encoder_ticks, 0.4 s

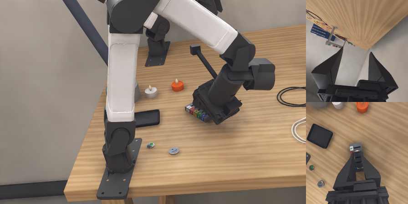R joints 21 16 120 59 58 63, 236 -101 36, -39 42 -82, 73 69 0, 19. L joints -36 -45 147 34 46 -21, 285 330 122, 81 -27 -52, 18 96 -22, 75. Camera 352 -939 573, -23 82 -52, 97 16 -19
2285,2230,3418,2714,2710,2767,19,1642,1539,3717,2439,2575,1810,75

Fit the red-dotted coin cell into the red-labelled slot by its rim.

2285,2236,3420,2706,2709,2768,17,1642,1539,3717,2439,2575,1810,75
